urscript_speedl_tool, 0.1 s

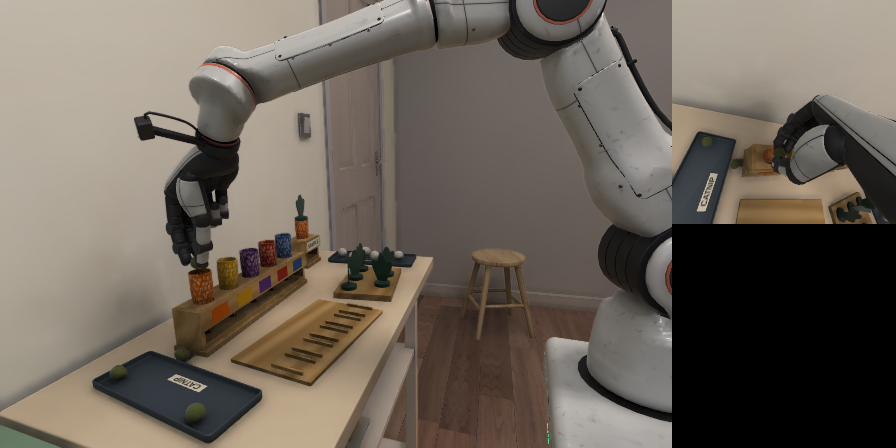R -248 168 642, 0 100 -1, -66 1 75, 16, tips 21 46 176, 34 84 177, 9 83 177, -15 57 90, -31 56 82. Base. Camera 1103, -1 19 98, 100 4 0

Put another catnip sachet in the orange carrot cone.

speedl(in_tool([-0.019, 0.051, 0.044, 0.01, 0.00, 0.08]), a=5)
rq_move(227)
set_thumb([0.000, 0.000, 0.000])
set_index([0.000, 0.000, 0.000])
set_middle([0.000, 0.000, 0.000])
set_ring([0.000, 0.000, 0.000])
set_little([0.000, 0.000, 0.000])
set_base([0.000, 0.000, 0.00])
